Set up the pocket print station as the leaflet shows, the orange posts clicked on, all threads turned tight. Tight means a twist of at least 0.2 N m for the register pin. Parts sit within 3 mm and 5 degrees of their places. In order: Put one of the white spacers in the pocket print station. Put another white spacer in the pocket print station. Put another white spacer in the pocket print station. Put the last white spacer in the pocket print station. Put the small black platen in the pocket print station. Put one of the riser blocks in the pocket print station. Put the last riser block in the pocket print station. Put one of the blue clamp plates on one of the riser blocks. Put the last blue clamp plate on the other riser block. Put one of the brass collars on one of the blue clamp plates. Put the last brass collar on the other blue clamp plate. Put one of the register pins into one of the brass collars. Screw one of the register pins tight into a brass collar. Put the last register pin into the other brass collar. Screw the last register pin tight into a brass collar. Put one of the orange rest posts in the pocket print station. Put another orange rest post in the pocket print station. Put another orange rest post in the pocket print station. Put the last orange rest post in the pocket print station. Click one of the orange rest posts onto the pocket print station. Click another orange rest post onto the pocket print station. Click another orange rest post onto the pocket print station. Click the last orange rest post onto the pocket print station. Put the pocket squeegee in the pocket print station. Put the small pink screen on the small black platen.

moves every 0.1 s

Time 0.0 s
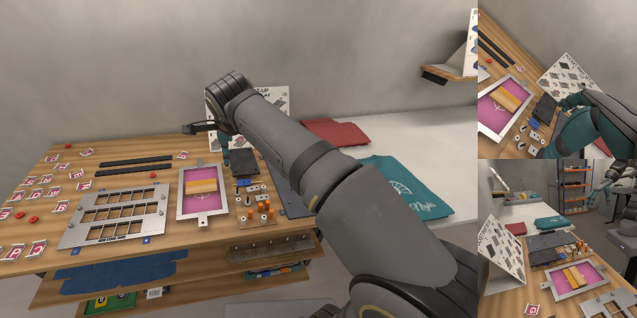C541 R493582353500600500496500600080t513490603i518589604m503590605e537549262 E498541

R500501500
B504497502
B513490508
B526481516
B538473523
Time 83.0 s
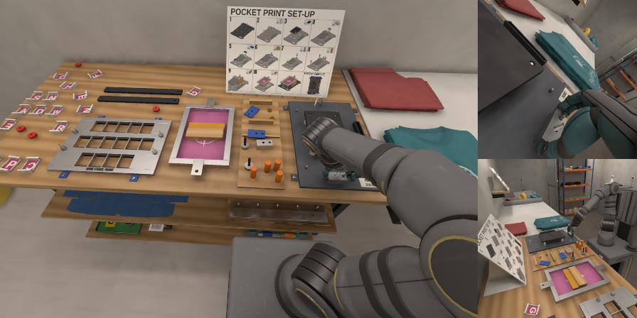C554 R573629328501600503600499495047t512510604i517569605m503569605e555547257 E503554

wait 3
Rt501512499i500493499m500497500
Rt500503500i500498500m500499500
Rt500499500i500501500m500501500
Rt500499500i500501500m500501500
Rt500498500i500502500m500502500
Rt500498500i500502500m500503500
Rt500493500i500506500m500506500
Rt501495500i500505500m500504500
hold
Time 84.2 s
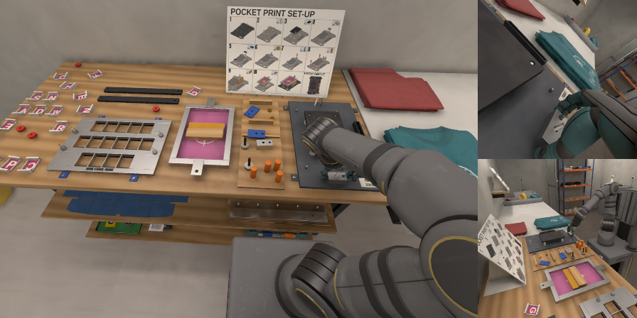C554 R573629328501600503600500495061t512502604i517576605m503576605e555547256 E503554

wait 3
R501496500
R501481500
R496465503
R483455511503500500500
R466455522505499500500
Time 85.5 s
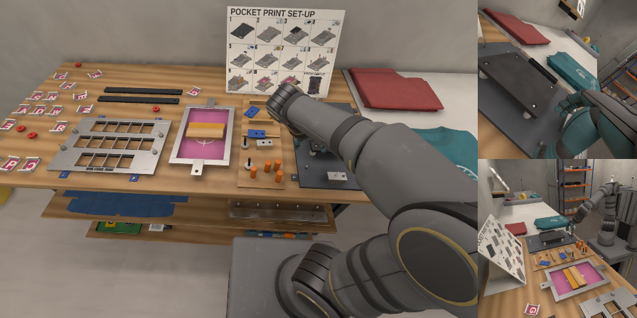C554 R549612344501598518600499498061t513502604i517576605m503576605e548546263 E503554

R424506546515496501500
R433516541513496501500
R445527533510497501500
R465536522
R482536512
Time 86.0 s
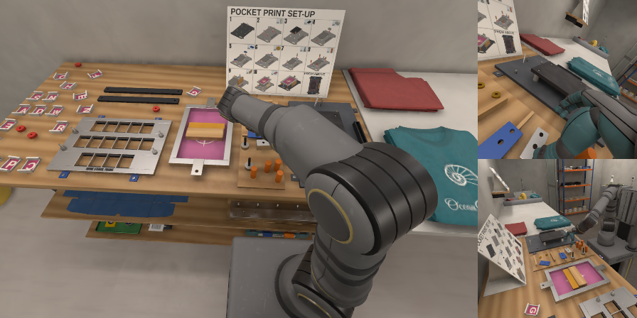C554 R524618359500594533600500502061t513502604i517576605m503576605e531548275 E503554

R494527505e485505507
hold
hold
hold
hold
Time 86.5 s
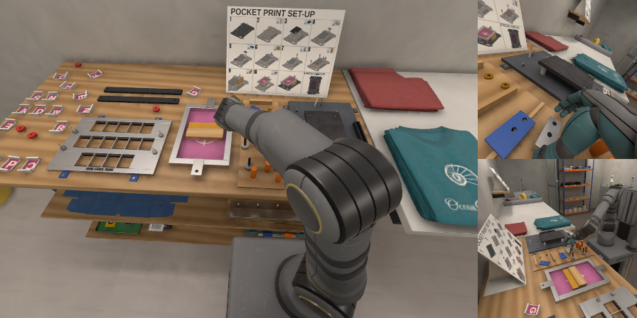C554 R523624360499594534600500503061t513502604i517576605m503576605e527549277 E503554

hold
R501511499500499500500
R501520498500498500500
R501520498
R500514499
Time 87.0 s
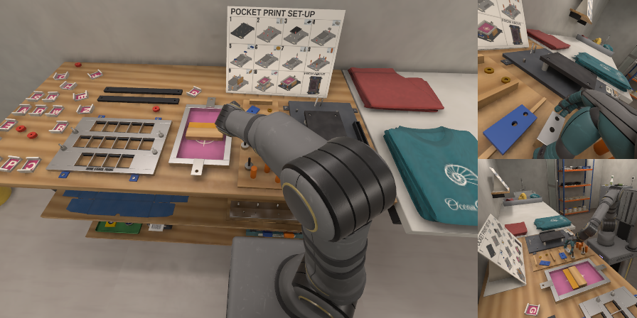C554 R523629360498594534600500504061t513502604i517576605m503576605e526550277 E503554

hold
hold
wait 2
Rt500506500i500496500m500495500
hold
Rt500506500i500496500m500495500
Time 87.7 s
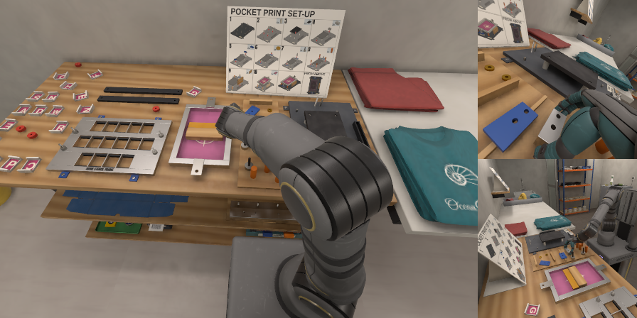C554 R523630360498594534600500504055t513506604i517574605m503573605e526550277 E503554

Rt500505500i500496500m500495500
Rt500505500i500495500m500495500
Rt500500501m501500500
Rt500501500i501500500m501500500
Rt500508500i500497500m500498500
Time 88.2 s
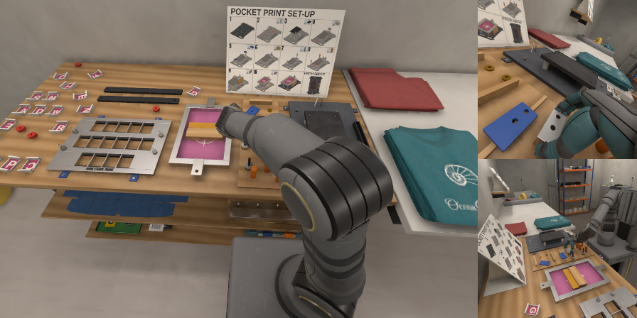C554 R523630360498594534600500504050t513507605i518570605m504570605e526550277 E503554

Rt501515498i500493499m500495499
Rt501518498i499490499m500494499
Ri500490499m500493499
Rt501517498i500489499m500492499
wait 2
R501486501
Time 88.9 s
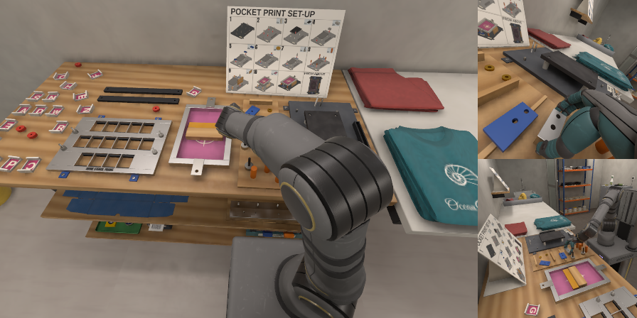C554 R523630360498594534600500504047t513510605i518569605m503569605e526550277 E503554

R503470503
R513455512
R525450523500501500500
R540460537500502500500
R551475548501503500500
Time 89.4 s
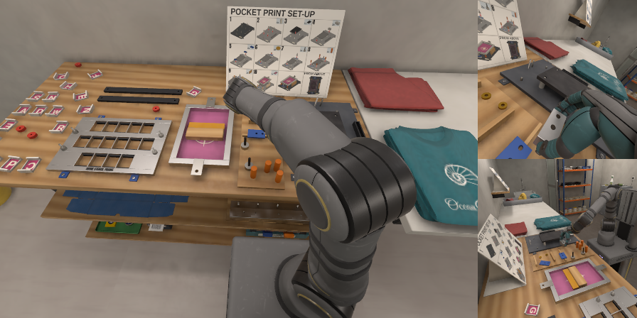C554 R530614367498594534600501503047t513510605i518569605m503569605e530549276 E503554

R559489555
R563496558501503499500
R564499559
R565500559501503500500
R564501560501503500500
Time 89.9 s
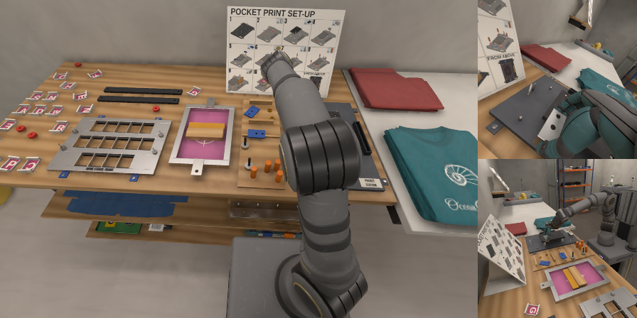C554 R551612387500594534600500500047t513510605i518569605m503569605e527555291 E503554

R564502559
R560503556501502500500
R555504551
R543510540501501500500
R531516528
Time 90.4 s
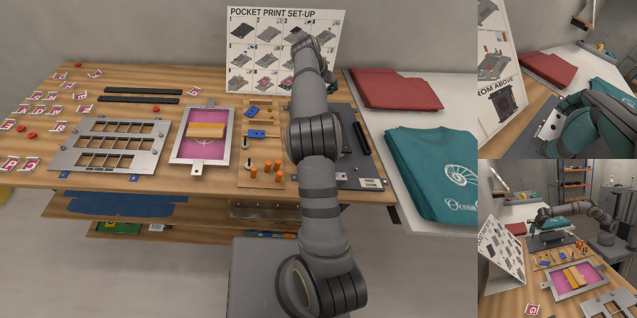C554 R574613408501594534600500497047t513510605i518569605m503569605e535570312 E503554

R518516516
R509511508
hold
hold
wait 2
R500502500
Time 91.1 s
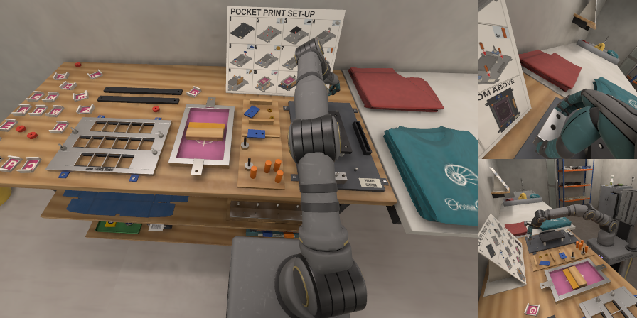C554 R577616411501594535600500497047t513510605i518569605m503569605e538575316 E503554

R500504500500500501500
R500506500
R500508500
R500509500500500501500
R500509500
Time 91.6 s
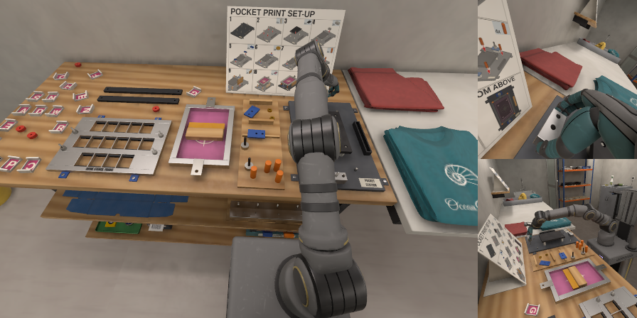C554 R577618411500594535600501497047t513510605i518569605m503569605e538576316 E503554

R500509500
R500508500
R500508500
R500508500
R500509500
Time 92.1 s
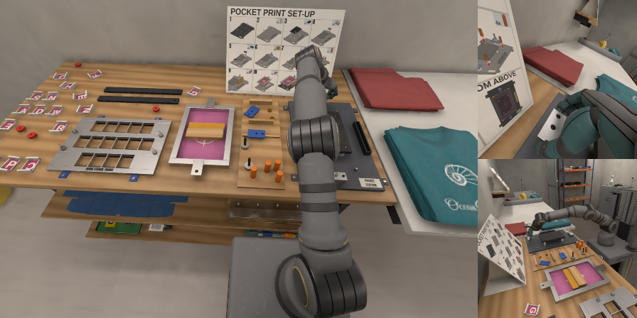C554 R577621411500594535600502496047t513510605i518569605m503569605e537576316 E503554

R500509500t500518497i499489499m501493499
R500509500
R500509500
R500509500
R501509500
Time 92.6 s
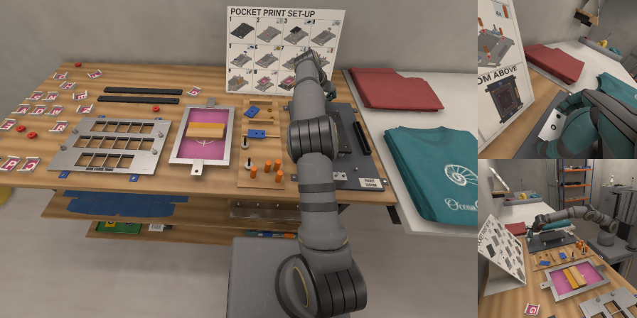C554 R577624411500594535600502497047t512510604i517569605m504569605e537576316 E503554

R501509500
R501509500
R500508500
R500508500
R500508500
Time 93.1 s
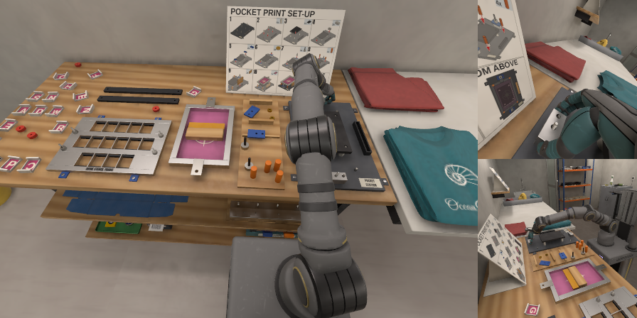C554 R577627411500594535600502496047t512510604i517569605m504569605e536577317 E503554

R500509500
R500508500
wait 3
R500501500
hold
hold
Rt502518498
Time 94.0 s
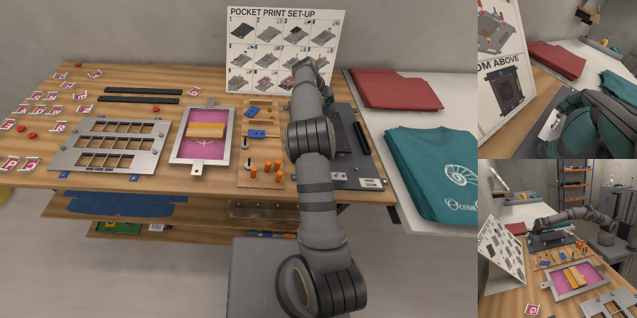C554 R577629412500594535600501497047t512510604i517569605m504569605e536577317 E503554

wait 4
Rt501512498i500493499m500495499
Rt500504500i500498500m500499500
Rt500499500i500501500m500501500
Rt500499500i500501500m500501500
Rt500498500i500502500m500502500
Rt500498500i500502500m500502500
Rt500495500i500505500m500505500
Rt500496500i500503500m500503500
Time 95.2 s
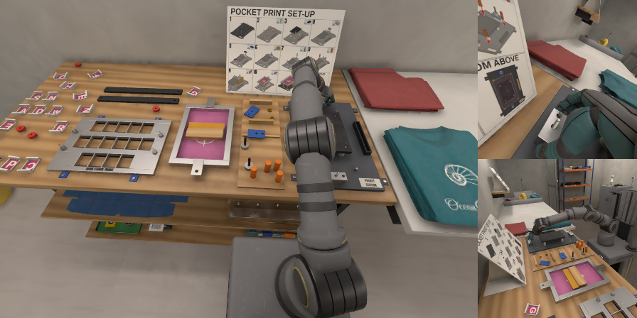C554 R577629411500594535600502497053t513507605i518572605m504572605e536577317 E503554

hold
Rt500499500
hold
Rm499500500
R501498500
R501489500t500501500
R501481500
R500483500
